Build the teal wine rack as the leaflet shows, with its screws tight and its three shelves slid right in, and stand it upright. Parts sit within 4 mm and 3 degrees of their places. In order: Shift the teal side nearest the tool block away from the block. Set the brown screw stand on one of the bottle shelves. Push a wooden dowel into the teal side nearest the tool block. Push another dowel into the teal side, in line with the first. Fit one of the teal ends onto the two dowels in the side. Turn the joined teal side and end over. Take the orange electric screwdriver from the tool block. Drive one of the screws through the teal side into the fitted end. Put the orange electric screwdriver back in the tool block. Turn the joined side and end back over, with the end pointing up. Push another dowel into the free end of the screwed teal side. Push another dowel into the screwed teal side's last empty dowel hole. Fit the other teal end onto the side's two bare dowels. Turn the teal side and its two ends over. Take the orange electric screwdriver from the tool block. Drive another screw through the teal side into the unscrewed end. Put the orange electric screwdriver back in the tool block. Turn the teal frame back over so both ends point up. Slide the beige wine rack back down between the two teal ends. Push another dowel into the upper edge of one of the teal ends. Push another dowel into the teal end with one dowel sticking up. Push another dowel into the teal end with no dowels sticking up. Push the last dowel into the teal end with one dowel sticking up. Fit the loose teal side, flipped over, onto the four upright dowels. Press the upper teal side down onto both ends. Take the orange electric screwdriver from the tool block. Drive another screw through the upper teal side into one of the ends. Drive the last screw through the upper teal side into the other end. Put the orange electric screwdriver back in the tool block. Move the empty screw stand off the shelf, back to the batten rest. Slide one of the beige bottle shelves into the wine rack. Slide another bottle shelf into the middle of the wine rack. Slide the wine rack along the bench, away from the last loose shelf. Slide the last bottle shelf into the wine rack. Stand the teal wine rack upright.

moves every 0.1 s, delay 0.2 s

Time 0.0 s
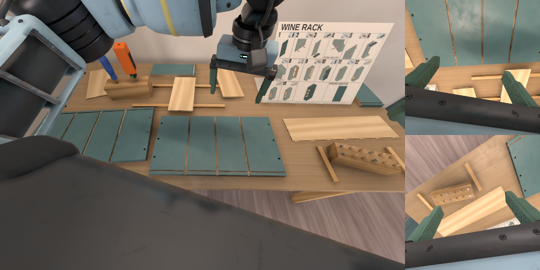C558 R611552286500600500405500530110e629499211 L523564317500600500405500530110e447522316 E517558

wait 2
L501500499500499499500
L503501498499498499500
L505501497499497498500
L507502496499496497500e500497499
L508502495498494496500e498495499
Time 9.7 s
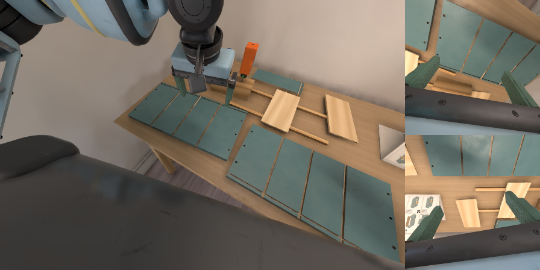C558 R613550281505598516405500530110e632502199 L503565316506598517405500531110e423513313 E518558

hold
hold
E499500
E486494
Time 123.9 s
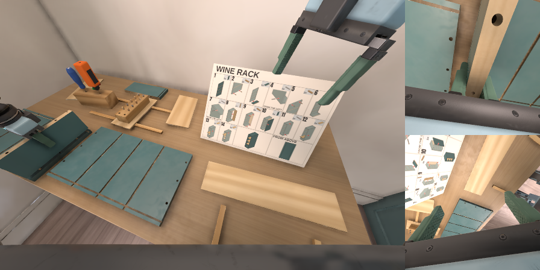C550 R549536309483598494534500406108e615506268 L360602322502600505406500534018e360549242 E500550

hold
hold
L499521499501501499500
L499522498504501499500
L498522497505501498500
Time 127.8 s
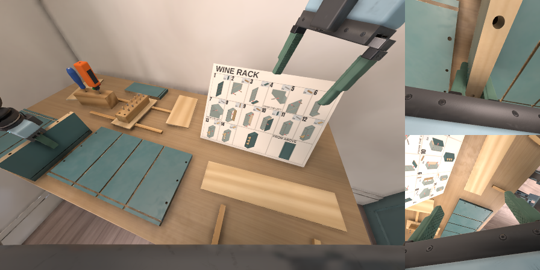C550 R549536309483598494534500406108e615506268 L360605322503600509406500534018e359550241 E500550

L499501498
L499498499500500500500
L500497499
hold
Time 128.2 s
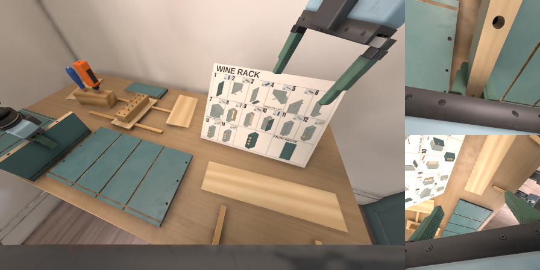C550 R549536309484598494534500406108e616505268 L360604322503600509406500534018e359549239 E500550

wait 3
L500495500
L500493500
hold
hold
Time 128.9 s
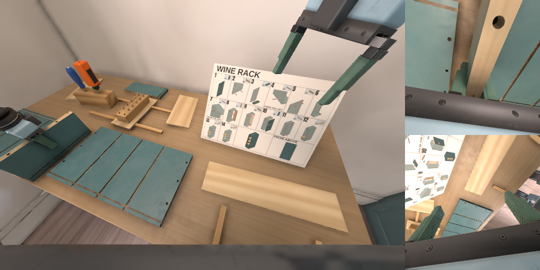C550 R549536309484598494534500406108e616505268 L360604322504600509406501534018e359549239 E500550

hold
L501499499500500500500
hold
hold
L500497500
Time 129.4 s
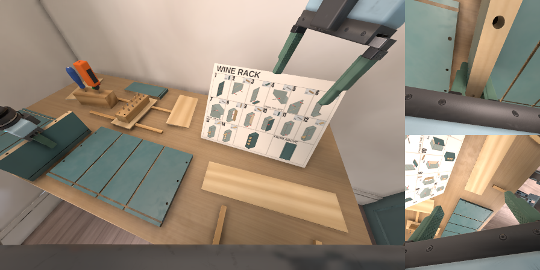C550 R549536309484598494534500406108e616505268 L360604322504600509406501534018e359549239 E500550

L500497500500500500522
L500496500
L500495499
L500498499
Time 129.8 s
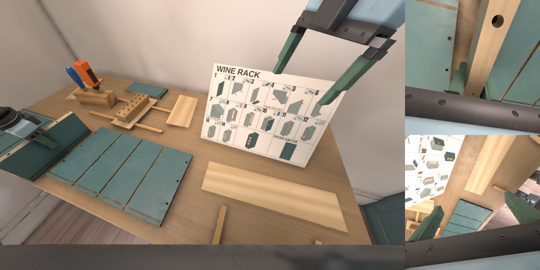C550 R549536309484598494534500406108e616505268 L360603322503600509406500534037e359549240 E500550

L500500499
hold
hold
L500496500
L500490499
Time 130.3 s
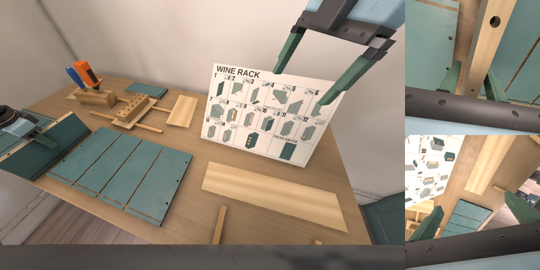C550 R549536309484598494534500406108e616506268 L360602322504600509406500534040e359549240 E500550

L500480498
L499470497
L499463497
L499463496
